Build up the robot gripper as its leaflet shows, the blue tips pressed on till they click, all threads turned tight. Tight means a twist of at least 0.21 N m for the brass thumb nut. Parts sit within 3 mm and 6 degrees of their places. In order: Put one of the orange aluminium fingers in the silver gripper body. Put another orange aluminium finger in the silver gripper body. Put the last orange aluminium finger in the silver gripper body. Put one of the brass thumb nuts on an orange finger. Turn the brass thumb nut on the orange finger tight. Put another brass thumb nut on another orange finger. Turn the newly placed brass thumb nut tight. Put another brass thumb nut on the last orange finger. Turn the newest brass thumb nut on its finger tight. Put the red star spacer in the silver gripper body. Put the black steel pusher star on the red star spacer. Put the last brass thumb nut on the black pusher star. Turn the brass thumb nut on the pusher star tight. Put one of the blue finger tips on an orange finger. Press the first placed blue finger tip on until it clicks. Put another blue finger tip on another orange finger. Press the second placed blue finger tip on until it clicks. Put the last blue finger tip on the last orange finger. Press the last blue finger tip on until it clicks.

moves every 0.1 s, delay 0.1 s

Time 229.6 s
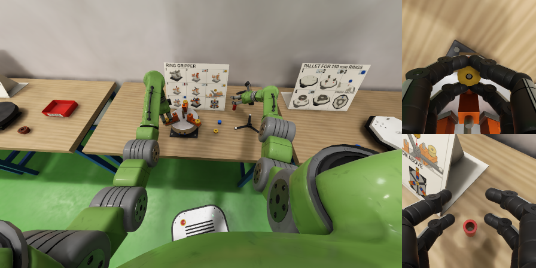C557 R559657427452562563580500561040t518472647i518528647m482528646r482472647e566599315 L450651373500600500463500593000t519506644i518492644m482493644r482508644e450607297

L499498498500530500500m500521488
Li500521488m500520489r500479488
Lt499490495i500518491m500516492r500482491
Lt499494497i500513494m500512495r500487494
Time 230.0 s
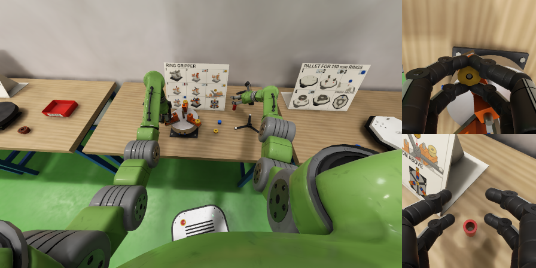C557 R559657427452562563580500561040t518472647i518528647m482528646r482472647e566599315 L450651373500600500499500600000t519506644i518493644m482494644r482508644e450608297

Lt499495498i500510496m500509496r500490496
L499498498500495500500t500498499i500504498m500504498r500496498
L499498499500489500500t500500499i500500499m500500499r500500499
L499497499500487500500t500500499i500499499m500500499r500501499
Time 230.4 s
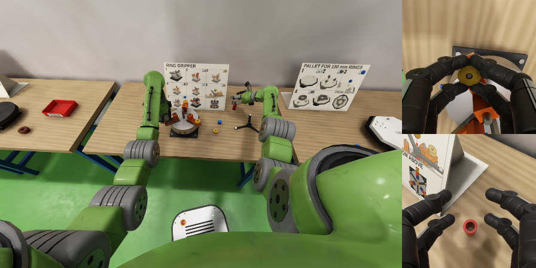C557 R559657427452562563580500561040t518472647i518528647m482528646r482472647e566599315 L450650373500600500493500600000t520507645i518492645m482492645r482509645e450608297

L499496498500488500500t500501499i500499499m500500499
L499497498500492499500t500502500i500499500m500499499r500502500
Lt499505500i500496500m500496499r500505500
L499498498500499500500t499508501i500493501m500494500r500507501
